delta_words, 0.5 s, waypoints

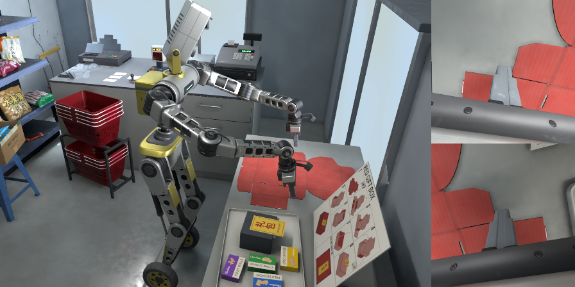R 327 903 1188, 27 96 -6, -21 0 -98, 0. L 418 903 1604, 14 99 -3, -21 0 -98, 0. Base. Camera 1801, 1 49 87, 100 -1 0

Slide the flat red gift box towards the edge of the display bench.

R down 28 tipaway 0 L down 28 near 4 open 1
